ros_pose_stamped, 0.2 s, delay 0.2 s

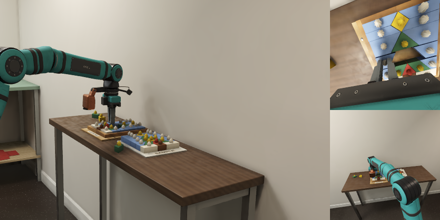R 708 472 44, 0 0 -100, 17 -99 0, 14. Camera 312 -1240 437, 35 92 -19, 93 -36 3
pose: {position: {x: 0.7084, y: 0.4722, z: 0.0436}, orientation: {x: -0.996, y: -0.085, z: -0.001, w: 0.000}}
gripper: {position: 0.0137}

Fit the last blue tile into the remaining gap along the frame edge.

pose: {position: {x: 0.7084, y: 0.4724, z: 0.0439}, orientation: {x: -0.996, y: -0.085, z: -0.001, w: 0.000}}
gripper: {position: 0.0287}
